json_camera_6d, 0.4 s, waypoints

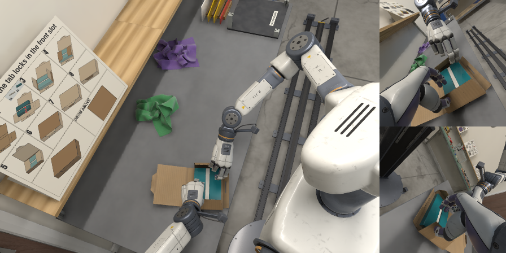R 111 164 1122, -26 58 77, -2 80 -61, 46, tips 15 16 124, 24 77 125, 6 77 125, -10 40 66, -22 39 59. L 35 258 1077, 10 36 93, -5 93 -36, 34, tips 15 -22 124, 24 -71 125, 6 -71 125, -10 -40 66, -21 -40 59. Base. Camera 1132, -9 -50 -86
{"right": {"position": [0.111, 0.164, 1.122], "rotation": [0.966, 0.169, 0.196, -0.016, 0.796, -0.606], "gripper": 0.046, "thumb": [0.015, 0.016, 0.124], "index": [0.024, 0.077, 0.125], "middle": [0.006, 0.077, 0.125], "ring": [-0.010, 0.040, 0.066], "little": [-0.022, 0.039, 0.059]}, "left": {"position": [0.035, 0.258, 1.077], "rotation": [0.994, 0.010, -0.110, -0.050, 0.931, -0.361], "gripper": 0.034, "thumb": [0.015, -0.022, 0.124], "index": [0.024, -0.071, 0.125], "middle": [0.006, -0.071, 0.125], "ring": [-0.010, -0.040, 0.066], "little": [-0.021, -0.040, 0.059]}, "base": [0.000, 0.000, 0.000]}

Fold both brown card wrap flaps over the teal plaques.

{"right": {"position": [0.113, 0.186, 1.116], "rotation": [0.922, 0.235, 0.309, 0.026, 0.757, -0.653], "gripper": 0.060, "thumb": [0.015, 0.008, 0.124], "index": [0.024, 0.084, 0.125], "middle": [0.006, 0.084, 0.125], "ring": [-0.010, 0.041, 0.065], "little": [-0.021, 0.039, 0.059]}, "left": {"position": [0.037, 0.246, 1.090], "rotation": [0.994, 0.014, -0.110, -0.043, 0.964, -0.264], "gripper": 0.040, "thumb": [0.016, -0.019, 0.124], "index": [0.024, -0.073, 0.125], "middle": [0.006, -0.073, 0.125], "ring": [-0.010, -0.040, 0.066], "little": [-0.022, -0.040, 0.059]}, "base": [0.000, 0.000, 0.000]}
